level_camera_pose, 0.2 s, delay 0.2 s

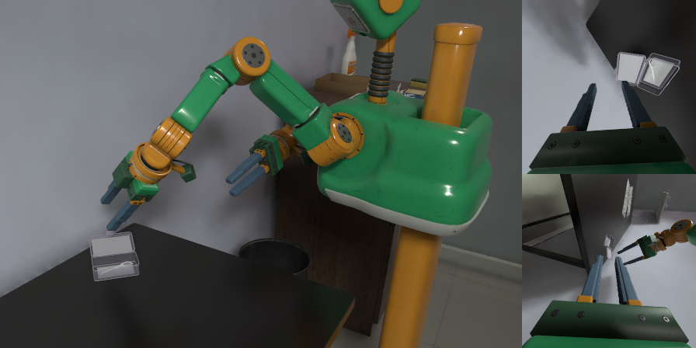R -32 408 984, -61 36 -70, -25 -93 -26, 22. L -259 427 862, -56 77 31, 38 57 -73, 48. Camera 519, 2 36 93, 100 -6 0
R492602496439536430475407474022 L435607466444577531538557427048

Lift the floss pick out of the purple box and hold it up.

L438611461451587502558535426022
